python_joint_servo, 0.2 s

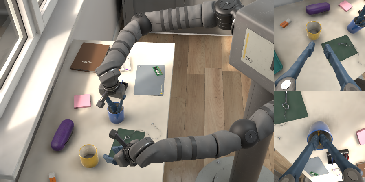R joints 74 48 -75 85 -144 124 -44, 561 -342 54, -11 -8 -99, 60 -80 0, 1. L joints 72 -5 -44 33 -128 84 -81, 729 -116 116, 12 -69 -71, -99 -17 0, 30. Camera 1100 642 1289, -39 -59 -71, -80 59 -5
right.servo_j([1.287, 0.829, -1.313, 1.480, -2.519, 2.162, -0.772])
right.gripper.move(0.001)
left.servo_j([1.255, -0.083, -0.766, 0.582, -2.227, 1.467, -1.421])
left.gripper.move(0.030)

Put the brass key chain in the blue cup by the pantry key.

right.gripper.move(0.016)
